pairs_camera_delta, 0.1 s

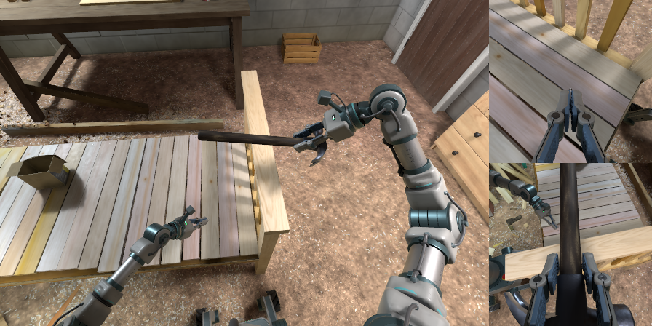R 154 -60 633, -73 34 60, 8 -82 57, 30. L -169 241 947, 56 -1 83, 65 62 -44, 1. Base. Head -13 54. Camera 1528, 0 -58 -82

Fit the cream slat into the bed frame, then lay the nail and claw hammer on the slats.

R: position x=+0 y=-1 z=-2 grip=-30 | L: position x=+0 y=+29 z=+44 rotation rx=-0.1 ry=+1.6 rz=+3.2 grip=-1 | base forward=+0 left=+0 turn_left=+0.0 | head pan=+0.1 tilt=+0.0
